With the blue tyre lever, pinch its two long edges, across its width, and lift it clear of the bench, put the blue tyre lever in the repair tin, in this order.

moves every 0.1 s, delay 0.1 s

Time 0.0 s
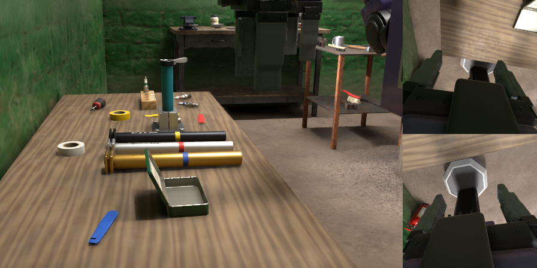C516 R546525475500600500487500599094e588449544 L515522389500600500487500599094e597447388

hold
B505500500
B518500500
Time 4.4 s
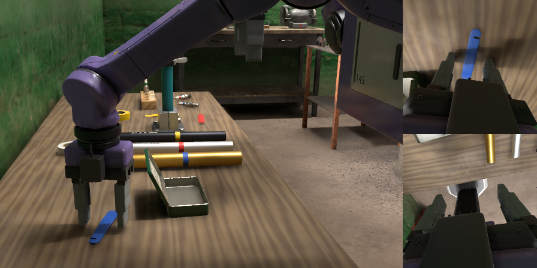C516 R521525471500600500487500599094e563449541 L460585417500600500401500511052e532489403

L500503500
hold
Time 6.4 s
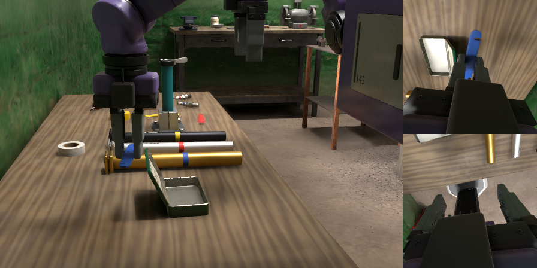C516 R521525471500600500487500599094e563449541 L471558427499600500400499498019e544469405

L546510541500492499500e518484512
L542526538500492499500e510493511
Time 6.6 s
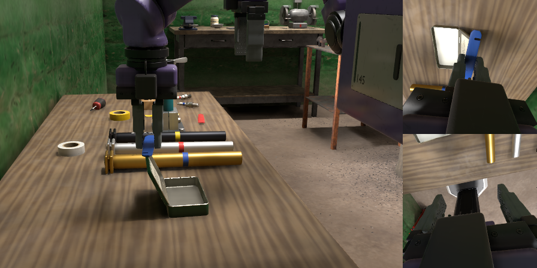C516 R521525472500600500487500599094e563449541 L479557434499600500400499493019e548465406

L537536533500493500500e502501511
L527538525e494507506
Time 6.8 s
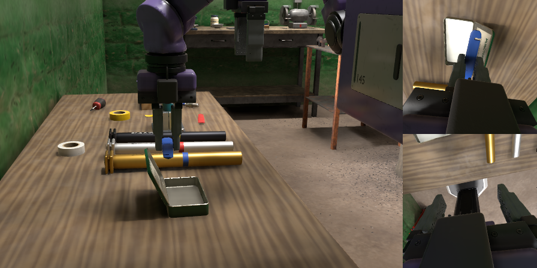C516 R521525472500600500487500599094e563449541 L486561440500600499401500489019e550463408

L518534516501498500500e491510501
L509522508501499500500e492508499
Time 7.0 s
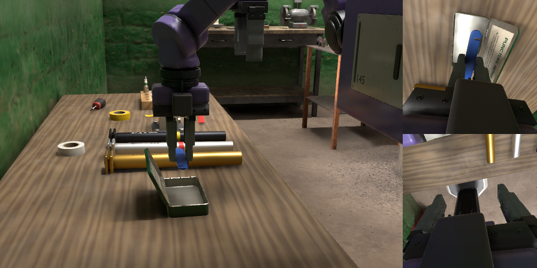C516 R521525472500600500487500599094e563449541 L490568444500600499401500486019e549464410

L504512503
hold
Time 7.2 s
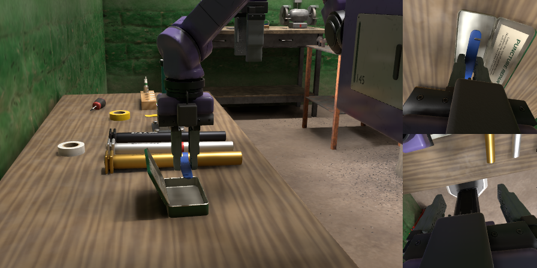C516 R521525472500600500487500599094e563449541 L492572446500600500401500486019e548465409

hold
hold
L499511496500499500500
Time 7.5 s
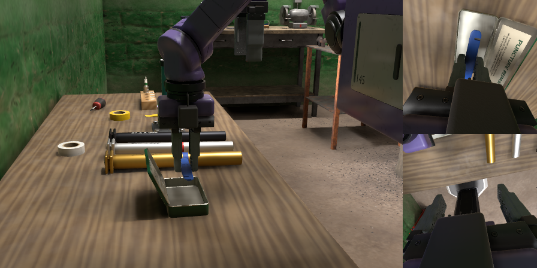C516 R521525471500600500487500599094e563449541 L492572446500600500401500485019e547466409

L499522493
L499531492500498500500
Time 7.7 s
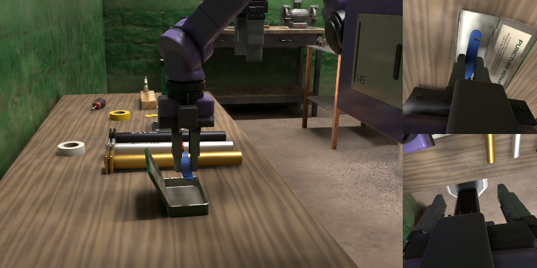C516 R521525472500600500487500599094e563449541 L492573446500600500401500485019e547466409

L499532495
L499526498
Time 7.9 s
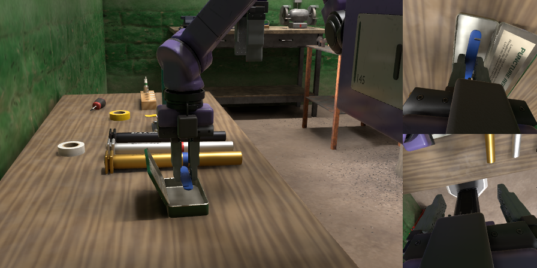C516 R521525471500600500487500599094e563449541 L492578444500600500401500484019e546468410

L500519499
L500511500
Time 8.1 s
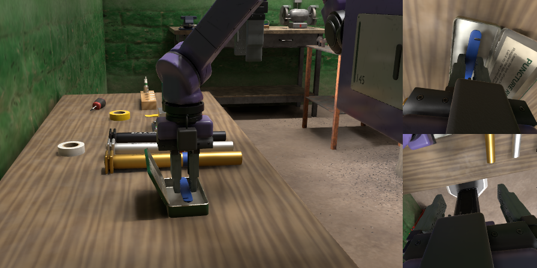C516 R521525471500600500487500599094e563449541 L491583444500600500401500483019e544471411

L500507500
hold
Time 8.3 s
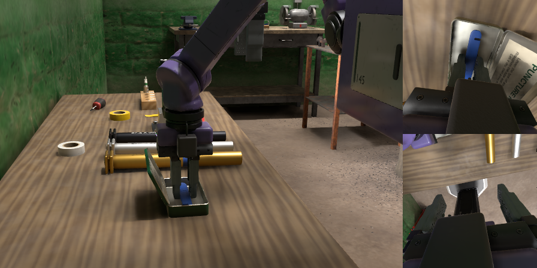C516 R521525472500600500487500599094e563449541 L491585444500600500401500483019e543472411

hold
hold
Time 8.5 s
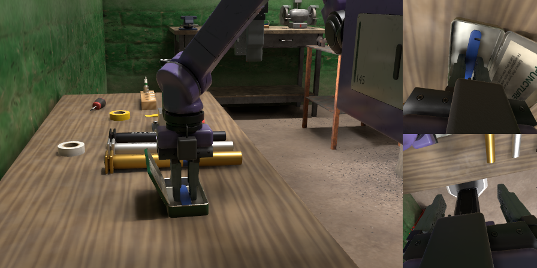C516 R521525471500600500487500599094e563449541 L491586444500600500401500483019e543472412

hold
L501500500500500500514
L501500500500500500512
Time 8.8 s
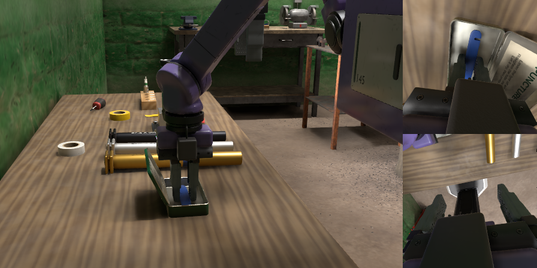C516 R521525472500600500487500599094e563449541 L491586444500600500401500483019e543472412

hold
hold
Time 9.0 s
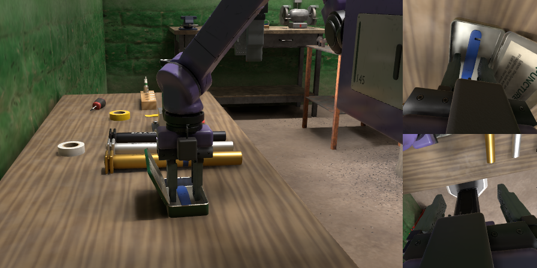C516 R521525471500600500487500599094e563449541 L491586444500600500401500483031e543472412

L500493500
L500481500
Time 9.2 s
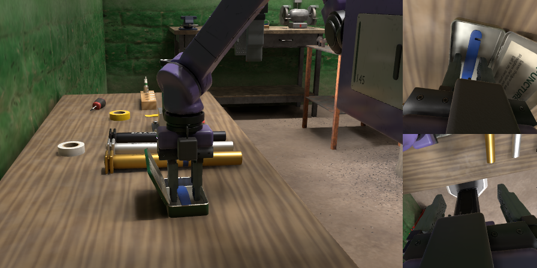C516 R521525471500600500487500599094e563449541 L492586444500600500401500483031e543472412

L500463500e512481490
L501447501e518474487
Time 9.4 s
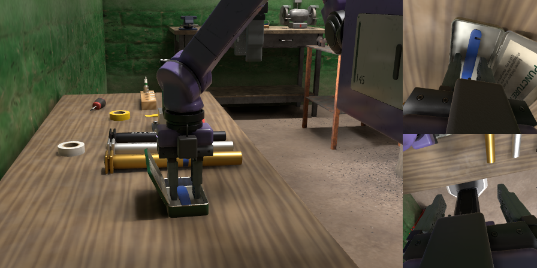C516 R521525471500600500487500599094e563449541 L491584444500600500401500483031e543471411

L505435503500500500539e524469486
L510431506
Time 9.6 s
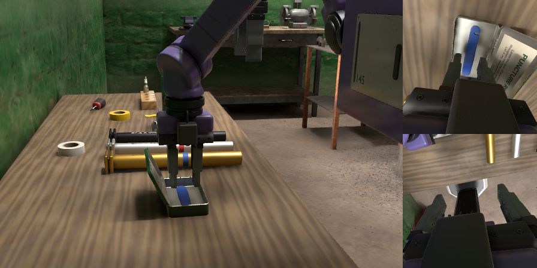C516 R521525472500600500487500599094e563449541 L491577444499600500401499483031e546467409

L517437511500500499540
L522450515500500499527
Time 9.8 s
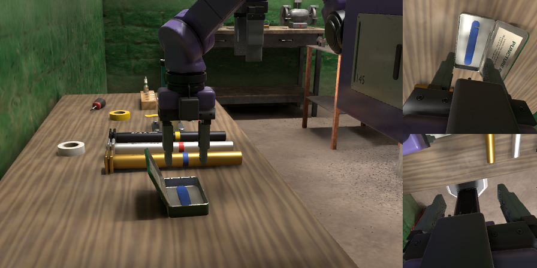C516 R521525471500600500487500599094e563449541 L493566444499600500401499483067e551462407

L522468515
L515483510
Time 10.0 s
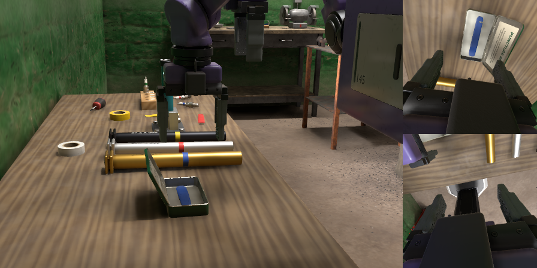C516 R521525471500600500487500599094e563449541 L496556446499600500401499483094e556457407

hold
hold
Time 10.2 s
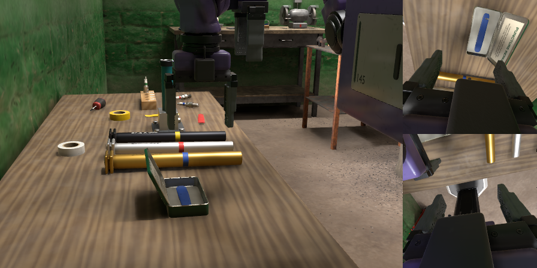C516 R521525472500600500487500599094e563449541 L499552449499600500401499483094e559455407

hold
hold
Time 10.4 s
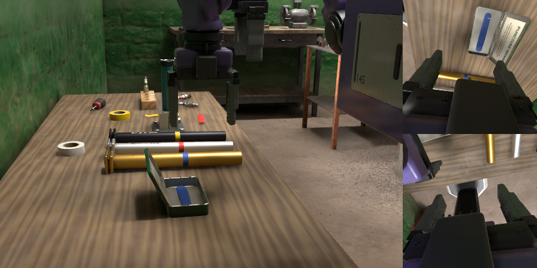C516 R521525472500600500487500599094e563449541 L499552449500600500401500483094e559455407

hold
hold
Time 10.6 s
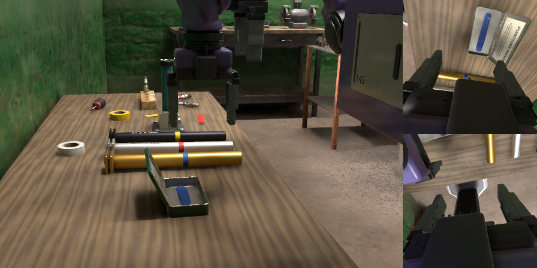C516 R521525471500600500487500599094e563449541 L499552449500600500401500483094e559455407

hold
hold
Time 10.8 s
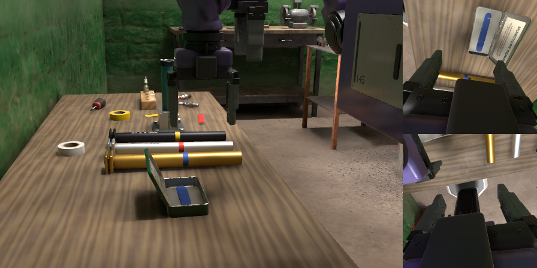C516 R521525472500600500487500599094e563449541 L499552449500600500401500483094e559455407

hold
hold
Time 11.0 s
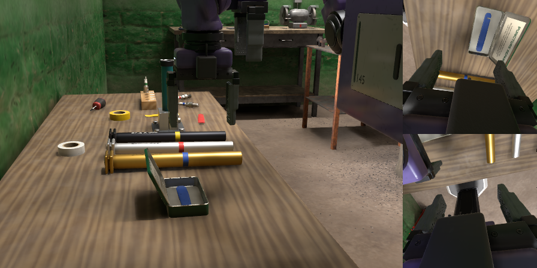C516 R521525471500600500487500599094e563449541 L499552449500600500401500483094e559455407

hold
hold
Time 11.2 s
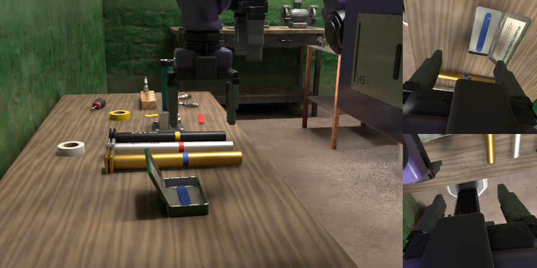C516 R521525471500600500487500599094e563449541 L499552449500600500401500483094e559455407

done
